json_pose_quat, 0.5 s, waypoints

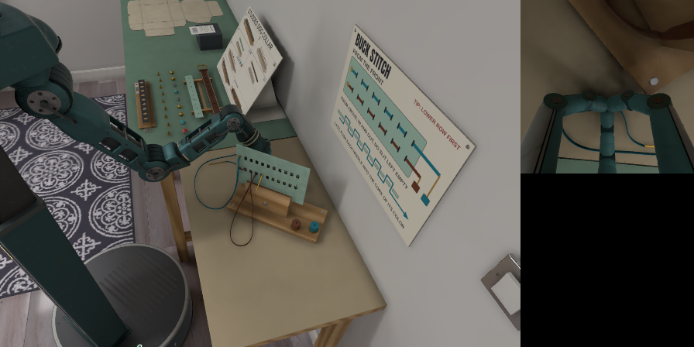R 465 -298 3, 1 0 -100, -51 86 -1, 0, tips 0 -7 138, 7 4 138, -7 4 138. Base. Camera -194 -753 889, 56 37 -74, 59 -81 4
{"arm": {"position": [0.465, -0.298, 0.003], "rotation": [0.003, -0.267, 0.964, -0.002], "gripper": 0.000, "thumb": [0.000, -0.007, 0.138], "index": [0.007, 0.004, 0.138], "middle": [-0.007, 0.004, 0.138]}, "base": [0.000, 0.000, 0.000]}

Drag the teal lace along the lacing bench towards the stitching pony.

{"arm": {"position": [0.459, -0.300, -0.001], "rotation": [0.001, -0.268, 0.963, 0.001], "thumb": [0.000, -0.006, 0.136], "index": [0.006, 0.003, 0.135], "middle": [-0.006, 0.003, 0.136]}}
